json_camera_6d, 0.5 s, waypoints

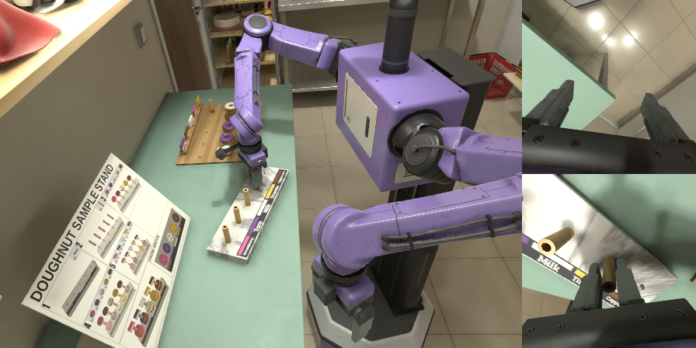R -18 19 1088, 10 75 65, -47 -54 70, 23. L 141 243 634, 10 75 65, 50 52 -69, 94. Base. Camera 780, -10 -75 -65
{"right": {"position": [-0.018, 0.019, 1.088], "rotation": [-0.876, 0.376, -0.304, -0.473, -0.538, 0.698], "gripper": 0.023}, "left": {"position": [0.141, 0.243, 0.634], "rotation": [0.858, -0.396, 0.328, 0.505, 0.523, -0.687], "gripper": 0.094}, "base": [0.000, 0.000, 0.000]}

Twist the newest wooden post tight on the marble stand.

{"right": {"position": [-0.018, 0.019, 1.088], "rotation": [-0.922, 0.314, -0.225, -0.373, -0.576, 0.727], "gripper": 0.009}, "left": {"position": [0.141, 0.243, 0.634], "rotation": [0.857, -0.396, 0.328, 0.505, 0.523, -0.687], "gripper": 0.094}, "base": [0.000, 0.000, 0.000]}
